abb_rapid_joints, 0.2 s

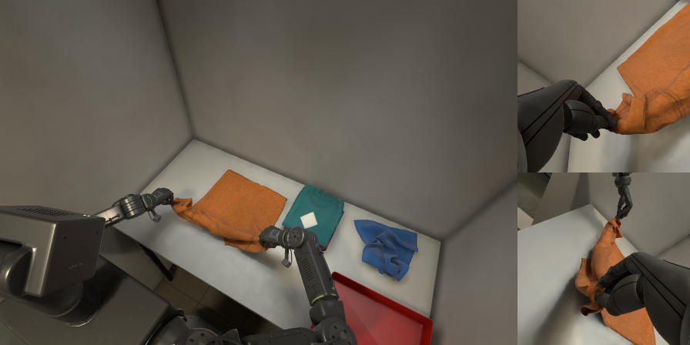R joints 49 49 -68 91 104 -54 -65, 476 -142 117, 1 14 -99, 4 99 14, 0, tips 13 38 102, 19 48 105, 3 49 106, -11 43 102, -23 45 92. L joints -11 49 -13 124 10 -56 44, 447 284 117, 21 1 -98, -98 -3 -21, 0, tips 11 -44 103, 20 -36 103, 3 -46 107, -10 -38 102, -23 -40 92. Torso joints 820. Base. Camera 101 -329 1069, 54 31 -78, 49 -87 -1
T_ROB_R: MoveAbsJ [48.9,48.9,-68.2,91.2,104.1,-54.0,-65.0], vmax, fine, tool0;
T_ROB_R: g_MoveTo 0.0;
T_ROB_R: Set_thumb [13.0,38.2,101.8];
T_ROB_R: Set_index [18.5,48.2,105.1];
T_ROB_R: Set_middle [3.4,48.9,106.1];
T_ROB_R: Set_ring [-10.8,42.9,102.1];
T_ROB_R: Set_little [-23.1,44.7,91.6];
T_ROB_L: MoveAbsJ [-10.7,48.6,-13.5,124.2,10.4,-55.6,44.2], vmax, fine, tool0;
T_ROB_L: g_MoveTo 0.0;
T_ROB_L: Set_thumb [11.4,-43.5,103.0];
T_ROB_L: Set_index [20.1,-36.2,103.5];
T_ROB_L: Set_middle [3.0,-46.5,107.5];
T_ROB_L: Set_ring [-10.2,-38.5,102.3];
T_ROB_L: Set_little [-22.8,-39.8,91.7];
Set_torso [820.2];
Set_base [0.0,0.0,0.0];

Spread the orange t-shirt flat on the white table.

T_ROB_R: MoveAbsJ [49.3,50.2,-68.8,94.0,102.6,-53.9,-62.3], vmax, fine, tool0;
T_ROB_R: Set_thumb [14.7,52.0,95.3];
T_ROB_R: Set_index [17.0,37.4,101.1];
T_ROB_R: Set_middle [3.4,41.6,101.8];
T_ROB_R: Set_ring [-10.8,43.0,102.0];
T_ROB_R: Set_little [-23.0,44.8,91.6];
T_ROB_L: MoveAbsJ [-9.4,51.1,-12.9,125.7,15.8,-59.3,43.7], vmax, fine, tool0;
T_ROB_L: Set_thumb [15.0,-61.2,93.9];
T_ROB_L: Set_index [16.5,-30.4,100.2];
T_ROB_L: Set_middle [3.7,-35.8,101.9];
T_ROB_L: Set_ring [-10.1,-39.1,102.2];
T_ROB_L: Set_little [-22.7,-39.8,91.7];
Set_base [-0.2,0.0,0.0];
